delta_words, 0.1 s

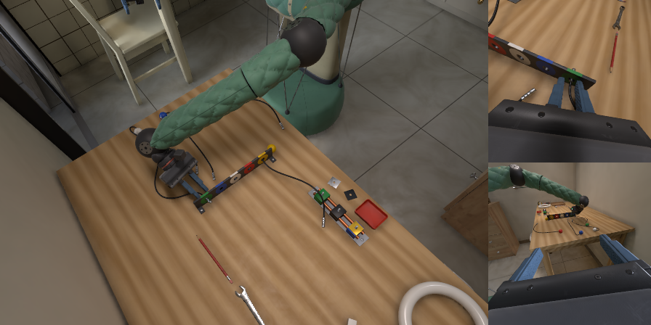R -458 695 1118, 35 15 -92, -91 -18 -38, 110. L -218 856 403, 60 63 -49, -64 1 -77, 22. Camera 1642, -9 86 50, 100 10 0

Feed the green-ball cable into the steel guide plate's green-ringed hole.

R right 0 tipaway 0 L up 3 tipaway 0 open 14
